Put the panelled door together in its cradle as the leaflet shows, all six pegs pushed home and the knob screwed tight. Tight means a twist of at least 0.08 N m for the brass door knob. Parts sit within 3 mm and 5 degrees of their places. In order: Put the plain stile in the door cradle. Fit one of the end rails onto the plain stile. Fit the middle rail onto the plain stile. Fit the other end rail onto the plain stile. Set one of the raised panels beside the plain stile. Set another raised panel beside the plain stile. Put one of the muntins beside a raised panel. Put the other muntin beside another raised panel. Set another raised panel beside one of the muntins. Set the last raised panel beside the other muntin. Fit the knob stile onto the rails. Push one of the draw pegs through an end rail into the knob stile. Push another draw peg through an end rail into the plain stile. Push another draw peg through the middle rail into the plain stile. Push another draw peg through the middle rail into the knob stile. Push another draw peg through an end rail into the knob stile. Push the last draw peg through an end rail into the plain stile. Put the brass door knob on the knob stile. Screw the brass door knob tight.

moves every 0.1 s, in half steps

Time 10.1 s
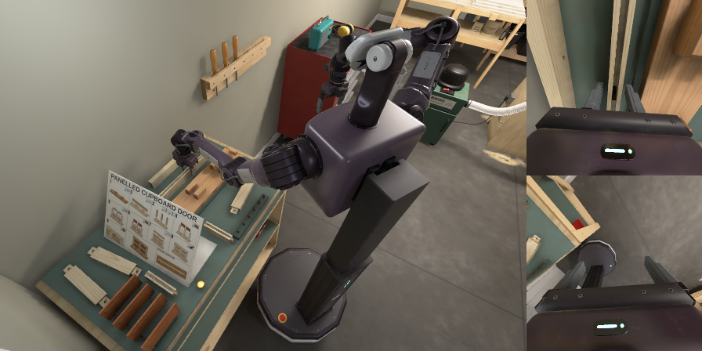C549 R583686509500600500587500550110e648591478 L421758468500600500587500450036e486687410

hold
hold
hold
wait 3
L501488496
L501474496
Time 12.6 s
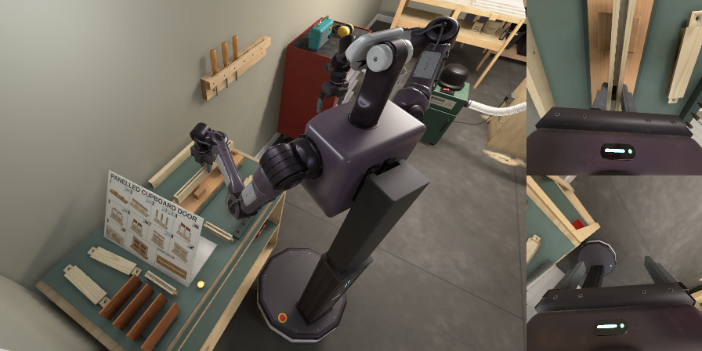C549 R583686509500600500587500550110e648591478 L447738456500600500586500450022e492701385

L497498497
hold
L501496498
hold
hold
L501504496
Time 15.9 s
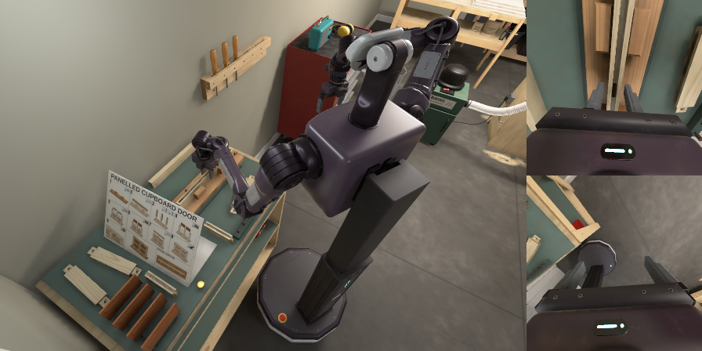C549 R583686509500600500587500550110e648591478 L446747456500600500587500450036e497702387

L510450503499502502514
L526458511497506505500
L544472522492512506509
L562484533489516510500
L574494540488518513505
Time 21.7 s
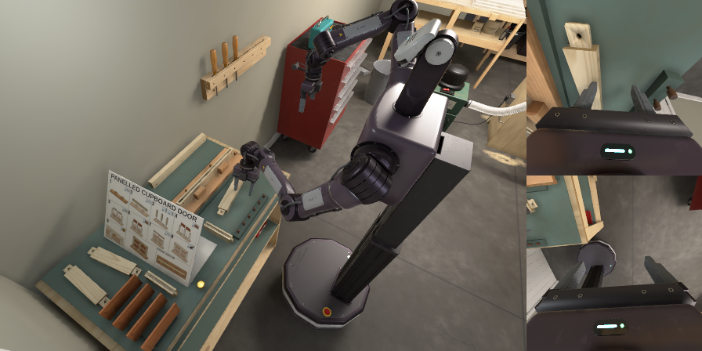C549 R558685514500600500551500586110e629590519 L488756440487594469594502465063e538697381

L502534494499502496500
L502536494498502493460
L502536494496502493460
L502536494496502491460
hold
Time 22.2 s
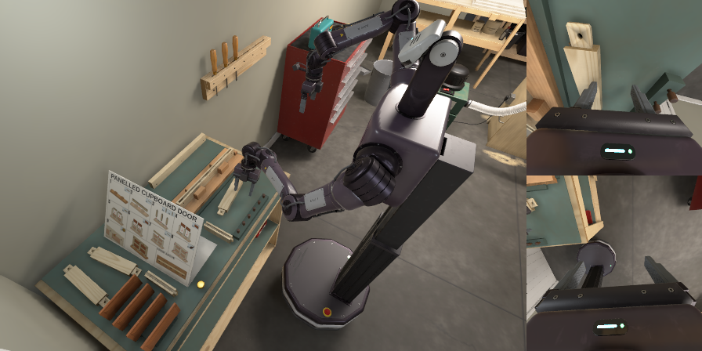C549 R559685514500600500551500586110e628591519 L488757440484594469594505466063e538697381

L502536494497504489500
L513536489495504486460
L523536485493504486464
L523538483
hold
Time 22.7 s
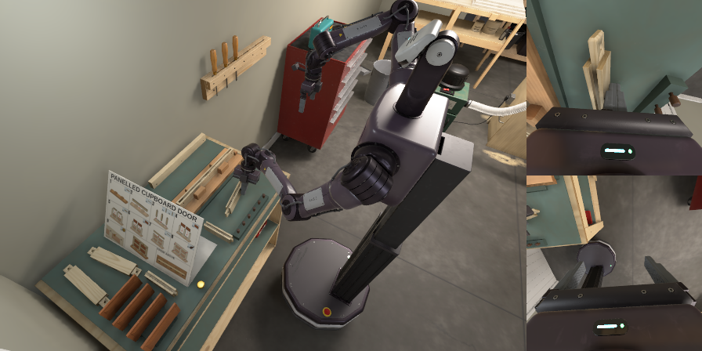C549 R558686514500600500551500586110e629591519 L489761439486594468593502465000e539698382

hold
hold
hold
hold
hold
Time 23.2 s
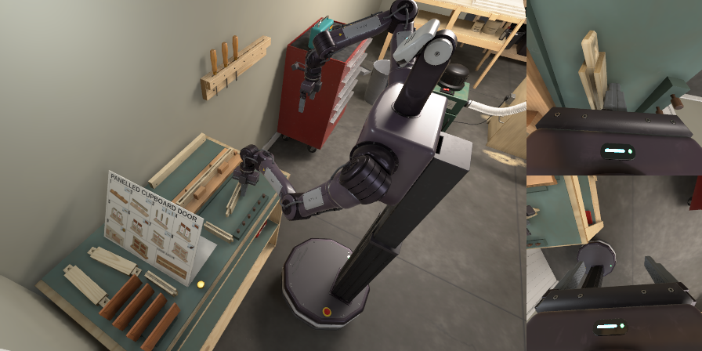C549 R558685514500600500551500586110e629591519 L488761439488594468593500464000e540697382

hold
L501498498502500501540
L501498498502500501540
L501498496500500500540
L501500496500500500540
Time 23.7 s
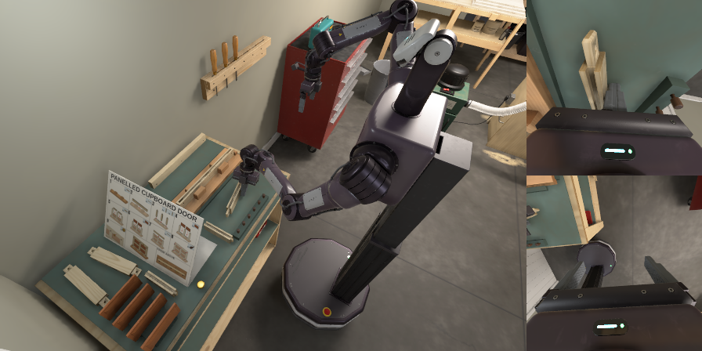C549 R558686514500600500551500586110e629591519 L488761440488594468593500464000e540697382

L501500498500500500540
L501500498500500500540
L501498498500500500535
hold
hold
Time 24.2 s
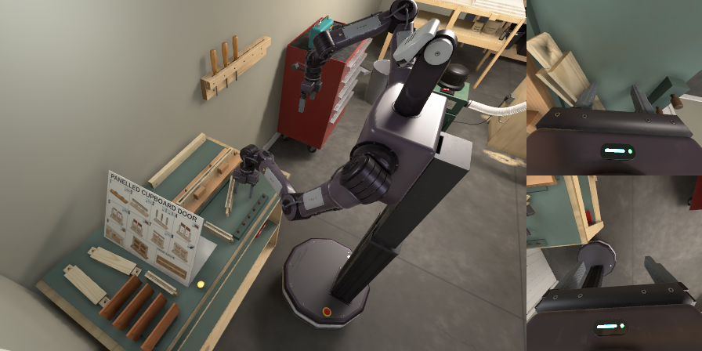C549 R558686514500600500551500586110e629591519 L488761440488594468593500464063e540697382

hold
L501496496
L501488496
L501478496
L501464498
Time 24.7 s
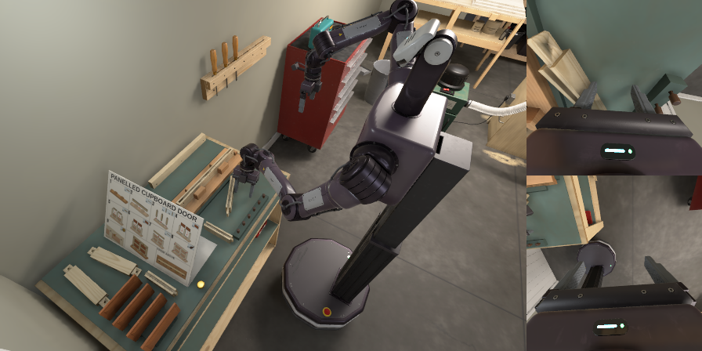C549 R558686514500600500551500586110e629591519 L489759439488594468593500464063e539697381

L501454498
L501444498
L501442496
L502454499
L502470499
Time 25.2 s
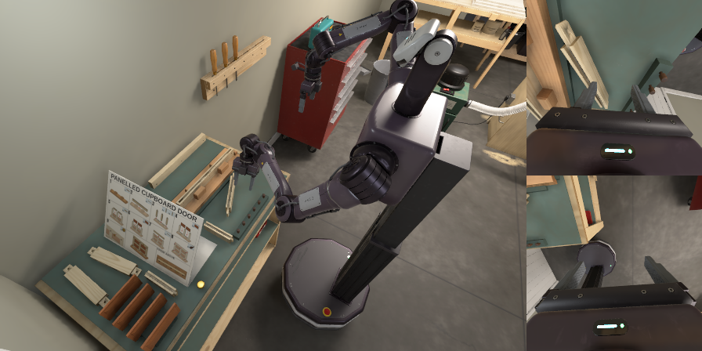C549 R558686514500600500551500586110e629591519 L488745440488594468593500464063e533695378

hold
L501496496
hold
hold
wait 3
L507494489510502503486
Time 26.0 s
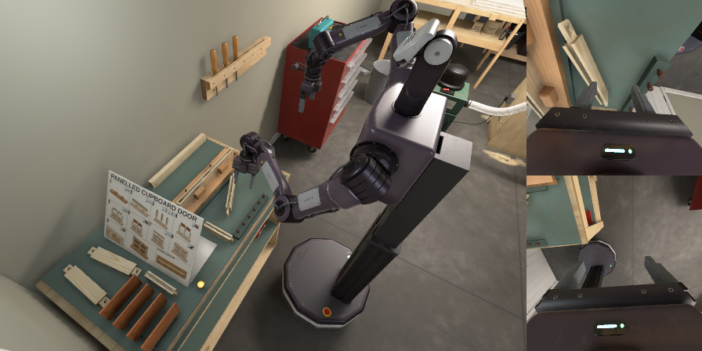C549 R558686514500600500551500586110e629591519 L489744440488594468593500464063e533695378

L513486481517502505479
L522482471526504505500
L528478466534506505477
L532474465536506505500
L532472465536504505500
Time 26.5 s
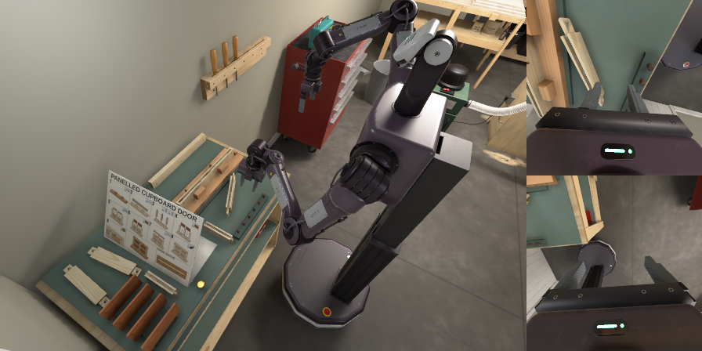C549 R558686514500600500551500586110e629591519 L495738433483598495591514462040e541702359

L529476468534504505500
L524478471530504506500
L518484480519504505500
L510490486512502503500
L504496493
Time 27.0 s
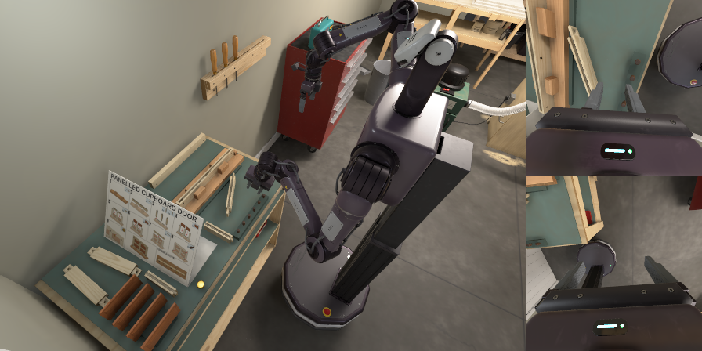C549 R558686514500600500551500586110e629591519 L500733426479596519589527464040e560707351

hold
hold
hold
hold
hold
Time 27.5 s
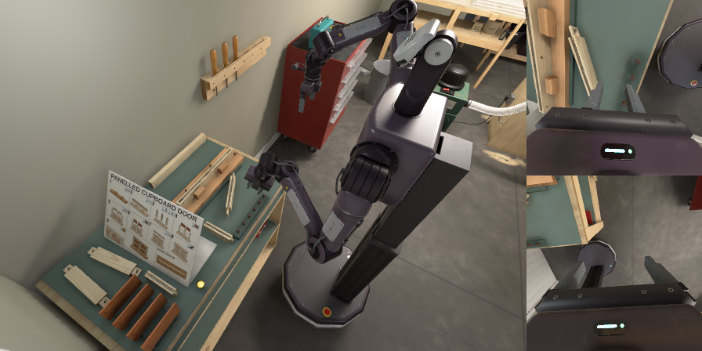C549 R558686514500600500551500586110e629591519 L500733426479596519589527464040e560707350

L499498498499502502500
L493496496497508505500
L487492494495514511500
L479488494491522518500
L470484494488532524500
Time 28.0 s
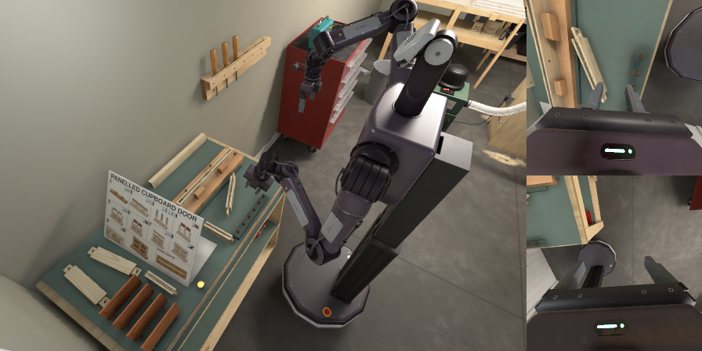C549 R558686514500600500551500586110e629591519 L497732426473595517582532453040e557706348

L464478495484540529500
L460474496479546534500
L457470497476554537500
L456466501471560540500
L460464504466566543500
